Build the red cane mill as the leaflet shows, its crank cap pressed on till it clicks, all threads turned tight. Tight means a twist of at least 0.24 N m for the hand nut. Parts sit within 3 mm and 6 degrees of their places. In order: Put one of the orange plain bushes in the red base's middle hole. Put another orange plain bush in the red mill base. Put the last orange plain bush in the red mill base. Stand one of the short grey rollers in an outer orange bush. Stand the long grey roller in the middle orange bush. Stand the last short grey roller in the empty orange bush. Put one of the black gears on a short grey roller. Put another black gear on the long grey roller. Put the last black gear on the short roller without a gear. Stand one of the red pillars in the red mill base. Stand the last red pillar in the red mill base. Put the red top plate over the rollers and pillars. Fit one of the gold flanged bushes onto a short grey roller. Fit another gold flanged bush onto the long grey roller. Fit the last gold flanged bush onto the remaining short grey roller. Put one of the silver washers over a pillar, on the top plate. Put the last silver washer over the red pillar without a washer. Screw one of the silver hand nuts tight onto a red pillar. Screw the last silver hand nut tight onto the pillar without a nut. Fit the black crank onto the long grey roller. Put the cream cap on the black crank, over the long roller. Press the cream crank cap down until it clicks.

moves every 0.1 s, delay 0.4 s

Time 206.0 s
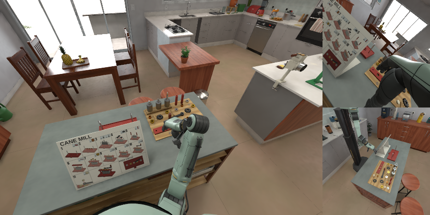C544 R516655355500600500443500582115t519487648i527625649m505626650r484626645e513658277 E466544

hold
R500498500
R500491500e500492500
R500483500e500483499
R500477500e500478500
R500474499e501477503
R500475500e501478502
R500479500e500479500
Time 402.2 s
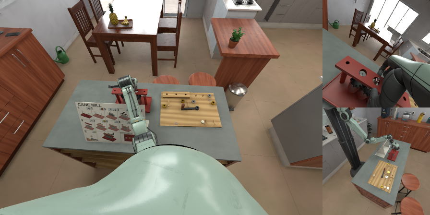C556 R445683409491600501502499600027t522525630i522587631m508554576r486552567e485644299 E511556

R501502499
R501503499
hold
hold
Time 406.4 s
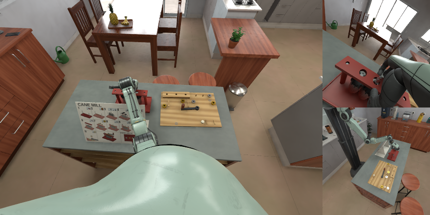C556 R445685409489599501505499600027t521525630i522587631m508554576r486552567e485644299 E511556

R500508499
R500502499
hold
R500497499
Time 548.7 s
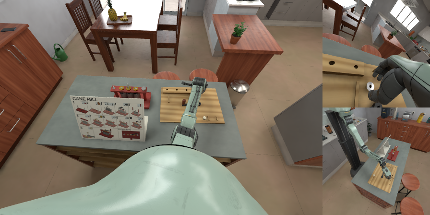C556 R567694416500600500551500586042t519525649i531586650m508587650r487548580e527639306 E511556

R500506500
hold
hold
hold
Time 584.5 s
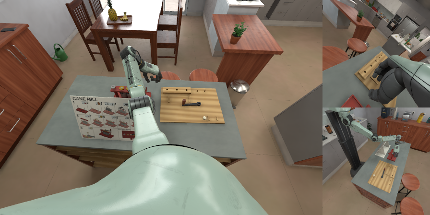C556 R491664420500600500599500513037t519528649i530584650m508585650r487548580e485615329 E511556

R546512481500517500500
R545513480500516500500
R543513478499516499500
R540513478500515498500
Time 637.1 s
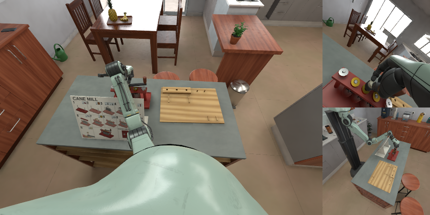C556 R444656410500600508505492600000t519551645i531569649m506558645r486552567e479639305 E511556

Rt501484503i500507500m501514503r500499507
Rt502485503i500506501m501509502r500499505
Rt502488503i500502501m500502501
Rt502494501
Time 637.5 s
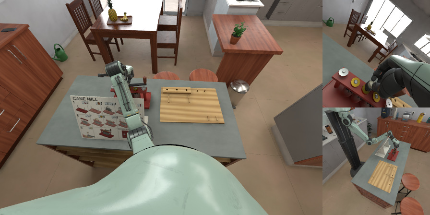C556 R444656410500600508505492600004t518547646i530572649m507569648r487549574e479639305 E511556

R501498500t500502500i500499500m500499500
R501492499t500505499
R500490500t499505499
hold
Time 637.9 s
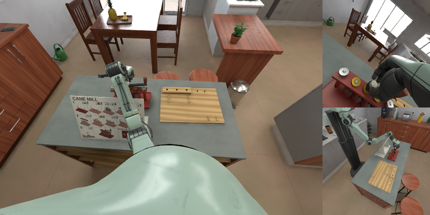C556 R444658410500600507505493600027t520531650i530577650m508577650r487548579e479639304 E511556

R500499500
hold
hold
Rt500502500i500496500m500496500
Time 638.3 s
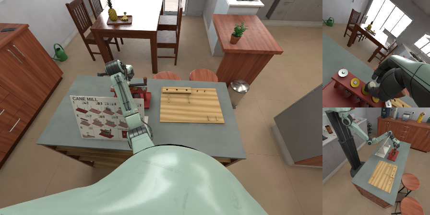C556 R444655410500600507505493600022t520536649i530577650m508576650r487548579e479638305 E511556

Rt500504500i500494500m500494500
Ri500494500m500494500
Rt500504500i500494499m500494499
Rt500504500i500494499m500494499
Rt500504500i500495500m500495500
Rt500504500i500496500m500496500
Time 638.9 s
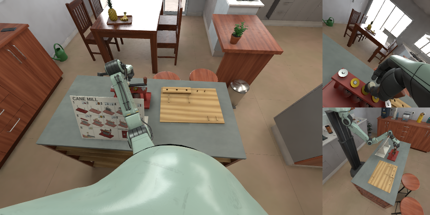C556 R444655410500600507505493600014t520539648i531572650m508572650r487548579e479638305 E511556

Rt500504500i500496500m500496500
Rt500504500
R500501500t500505500m500498500
Rt500503500
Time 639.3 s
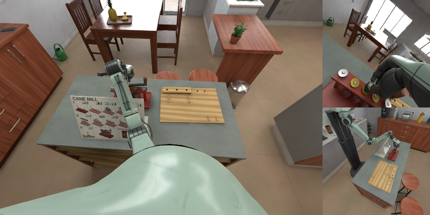C556 R444655410500600507505493600003t520543649i531565650m508565650r487548579e479638305 E511556

Rt501513496i499494498m499493497r500500499
Rt503527488i497486494m499486492r500500497
Rt505537480i495481491m498482489r500500496
Rt504531485i495484493m498485492r500500496
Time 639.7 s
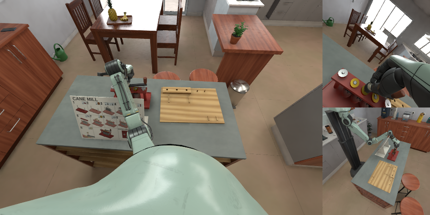C556 R444655410500600507505493600000t520547649i531562650m508563650r487548579e479638305 E511556

Rt503525488i496487494m497488493r500500497
R500503500t503520491i497489495m499490495r500500497
R501505500t502515494i498491497m501493497r500501497
R501508500t501510496i498494498m501496498
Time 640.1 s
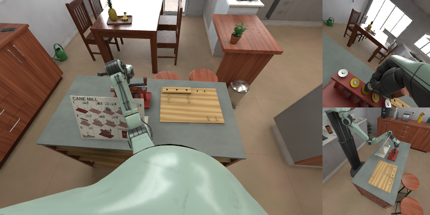C556 R444655410500600507505493600000t520552647i531560649m509559649r487548576e479638305 E511556

R500512501t500506498i498496499m500498499r500501500
R500516501t500502499i499498499m500499500r500500502
R500520501i499497499r500500503
R500522501r500500503
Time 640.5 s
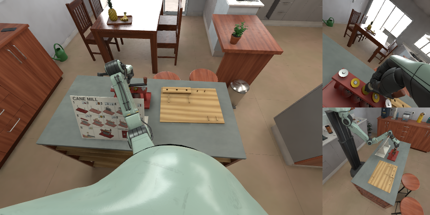C556 R444655410500600507505493600000t520552647i531560650m508558649r487549572e479638305 E511556

hold
R501519500
R501514500
R500508501
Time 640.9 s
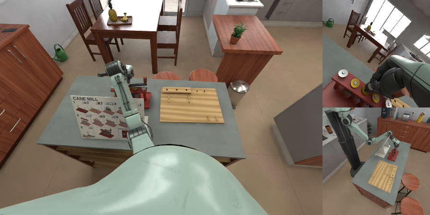C556 R443655411500600509505491600000t520551647i531561650m508558648r487549573e479639306 E511556

R500503501r500500501
R500501500
R500501500i499498499m500501500
Rt500506499
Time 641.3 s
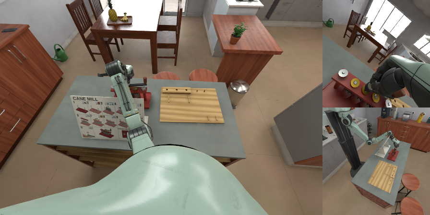C556 R444655410500600508505492600000t520550647i531561650m508558648r487549575e479638306 E511556

Rt500507498i499497498m500500499r500500499
Rt500504499i499497499m500499500
Rt500502499i499498499m499500500
Rt499495500i500504500m500507501r500499502
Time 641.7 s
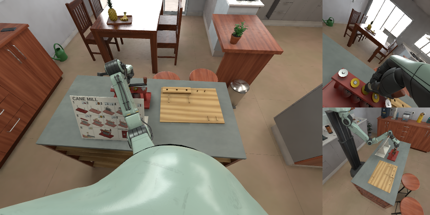C556 R444655410500600507505493600000t520550648i531561650m508558649r486549576e479638305 E511556

Rt499487501i502515502m500515501r500499504
Rt499484501i501510500m500515501
Ri499511500m500515501r500500502
Ri499506499m500507500r500500501
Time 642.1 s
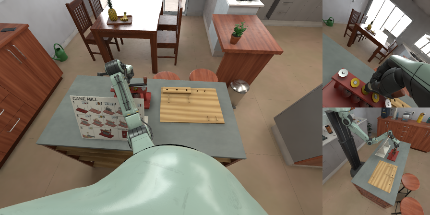C556 R444655410500600507505493600000t520550648i531562650m508560648r487549576e479638305 E511556

hold
hold
R500501500m500499500
R500504500
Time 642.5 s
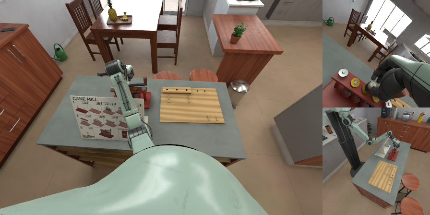C556 R444655410500600507505493600024t519534649i531577650m508579650r487548579e479638305 E511556

R500506500
R501506500
R501504500
hold
hold
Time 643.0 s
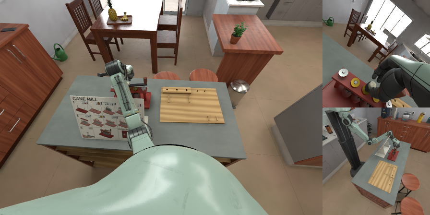C556 R444656410500600507505493600025t519534649i531578650m508578649r487548580e479639305 E511556

Rt500501500i500498500
Rt500505500i500495500m500496500
Ri500495500
Rt500504500i500495500m500496500
Rt500499500i500499500m500496501
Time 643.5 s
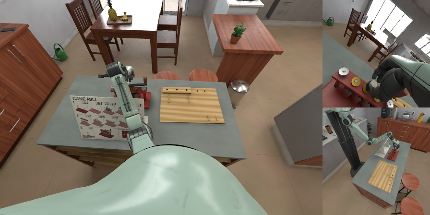C556 R444658410500600507505493600025t519534649i531578650m508578649r487548580e479639304 E511556

Rm500496501
R500501500m500495500
Rt501508499i499496499m500498499
Rt502522494i498489497m500493496r500500497
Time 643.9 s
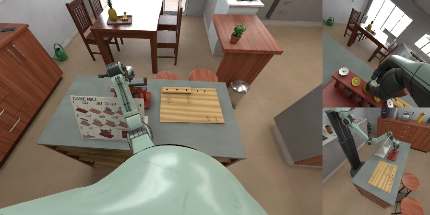C556 R444658410500600507505493600018t519536649i531574650m508573650r487548580e479639304 E511556

Rt504533488i497484494m499487493r500500496
Rt503528490i498485495m499488494
Rt503527490r500500497
Rr500500497
Rr500500497
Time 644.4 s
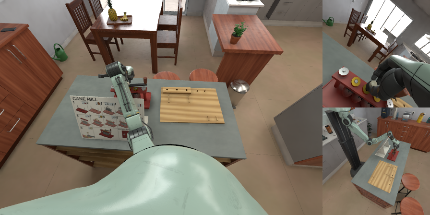C556 R444658410500600507505493600014t519538649i531573650m508571650r487548578e479639304 E511556

Rr500501497
Rt503528489i496484494r500501497
Rt503526490i496485494r500501497
R500500500r500501497
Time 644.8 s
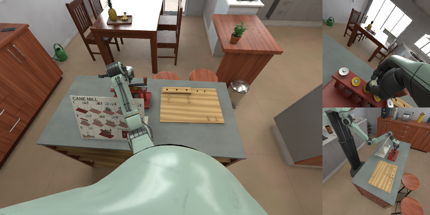C556 R444658410500600507505493600013t519539648i532573650m507570649r487548574e479639304 E511556

R500499500
hold
Rr500502499
hold
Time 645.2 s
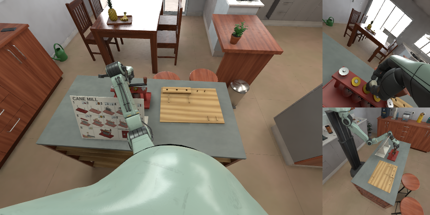C556 R444658410500600507505493600012t519539648i531573650m507569649r487549570e479639304 E511556

hold
R500499500t501515495i499491497m500494497
Rt500501500i500499500m500499500r500499500
Rt500499500i500501500m500501500
hold
Ri500501500m500501500
Rt500500499i500501500m500501500
Rt500497500i499505500m500505500
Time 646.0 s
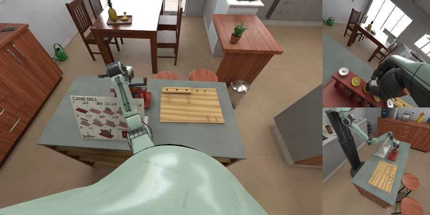C556 R444657410500600507505493600017t519537649i531574650m507571649r487551567e479639304 E511556

Rt500494500i499506500m500509500r500498505
Ri500504500m501508500r500497508
R500500500t500498500m501504500r500497508
Rr500500506
Rr500501504
hold
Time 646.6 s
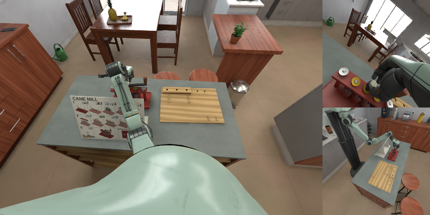C556 R444657410500600507505493600027t519533649i530580650m507578649r487549571e479639304 E511556

Rr500500502
hold
hold
R500501500t500503500i500495499m500498500
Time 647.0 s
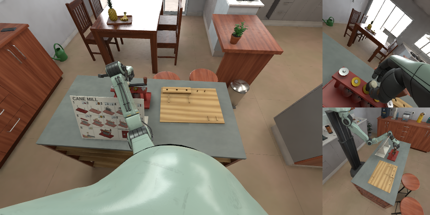C556 R444657410500600507505493600029t519532648i531580650m508580649r487549579e479639304 E511556

R500502500t500505500i500494499m500496500
R500503500i500494500
R500503500t500504500i500496500m500496500
Rt500501500i500496500m500496500
Rt500498500i499500500m500496500
Rm500496500
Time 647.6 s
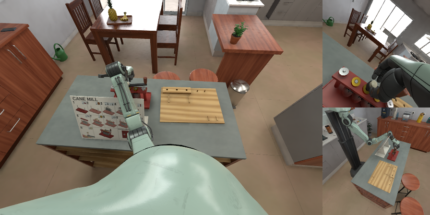C556 R444658410500600507505493600022t519535648i531575650m508577649r487549580e479639304 E511556

Rm500496500
Rt501505499i500497499m500499499
Rt501512497i500494498m500497498r500500497
R500499500r500500496
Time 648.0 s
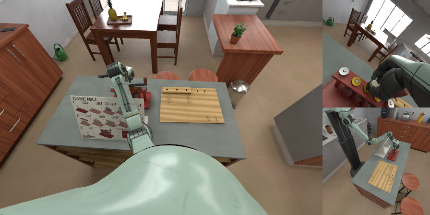C556 R444658410500600507505493600019t519535649i531574650m508573650r487549580e479639304 E511556

R500498500t501512497i499494498m500495498
Rt501513497i499493498m500494498r500500497
R500498500t502515496i498492498m500493497r500500497
Rt502518495i498491497m499492497r500500497
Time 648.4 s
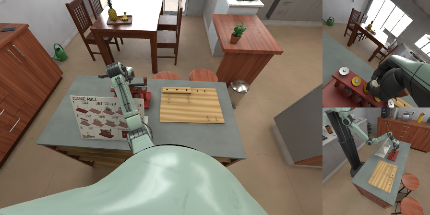C556 R444659410500600507505493600016t519537648i531573650m508572649r487549577e479639304 E511556

Rt502519494i498490497m499492496r500501497
Rt502521493i498489496m499491496r500501497
Rr500501497
Rt502521493i498488496m500490496r500501497
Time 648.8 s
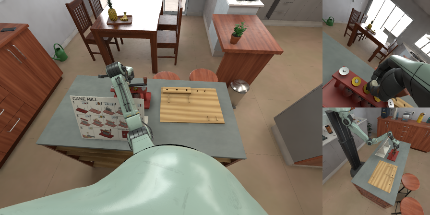C556 R444658410500600507505493600015t519538648i530572650m508571649r487549573e479639304 E511556

hold
Rt502516495i499491497m500493497
Rt500506499i500497499m500498499r500500501
Rt500499500i500501500m499500500
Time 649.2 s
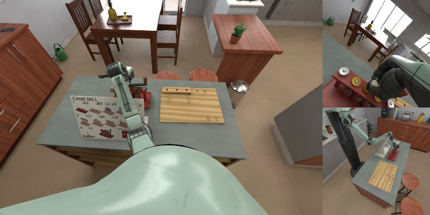C556 R444658410500600507505493600014t519538648i530572650m508571649r487550569e479639304 E511556

Rm499501500
Ri499501500
Rt500500499i499501500m500501500
Rt500498500i500503500m500503500
Rt500495500i500506500m501508500r500499503
Rm501506500r500499506
Rt500498500i500503500m501504500r500499507
Rr500499506
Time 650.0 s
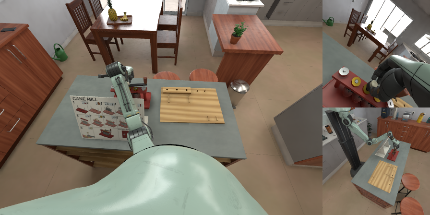C556 R444658410500600507505493600020t519535648i530575650m507573650r487550570e479639304 E511556

hold
Rr500500502
Rr500500501
hold
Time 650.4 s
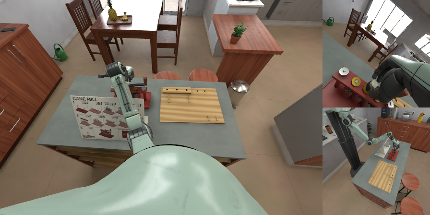C556 R444658410500600507505493600030t519531648i530580650m508580649r487549576e479639304 E511556

R500499500t501498500i500503500m500503500
R500495500t501495500i500506500m500506500
R500490499t500491500i500509500m500509500
R498484497500499500500i500508500m500508500
R494479495499498500500t500495500
R487477488498497500500
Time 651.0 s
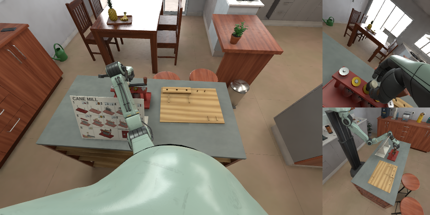C556 R444657410500600507505493600035t520529648i530583650m508583649r487548579e479639305 E511556

R480476481497495500500
R474478476497494500500
R472482474497494500500
R474488476497495499500
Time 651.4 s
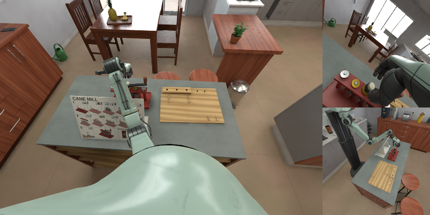C556 R441649407500600506502494600050t519522648i530591650m508591650r487548579e477637306 E511556

R479494481497496500500
R487501488498497500500
R494506494
hold
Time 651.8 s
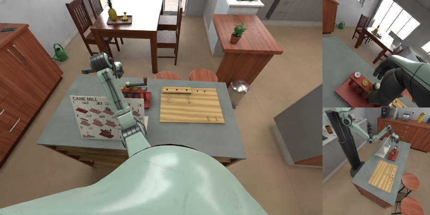C556 R431641397500600502494498600050t519522648i530591650m508591650r487548579e473636305 E511556

R500501500
hold
hold
hold
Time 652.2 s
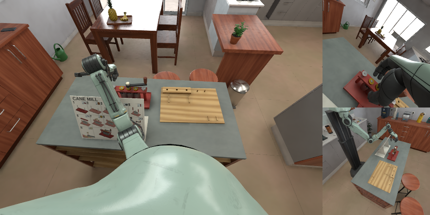C556 R426642392501600500491500600050t519522648i530591650m508591650r487548579e470636303 E511556

hold
hold
hold
hold
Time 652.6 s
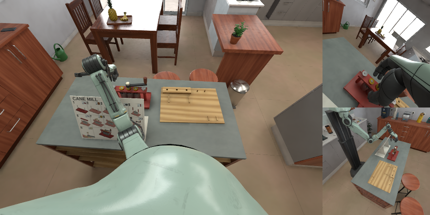C556 R426642392500600500491500600050t519522648i530591650m508591650r487548579e470636303 E511556

hold
hold
hold
hold
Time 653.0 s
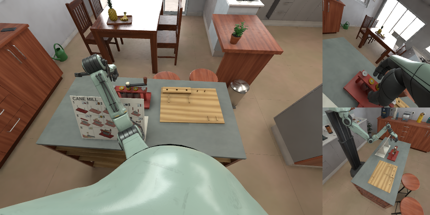C556 R426642392500600500491500600050t519522648i530591650m508591650r487548579e470636303 E511556

done
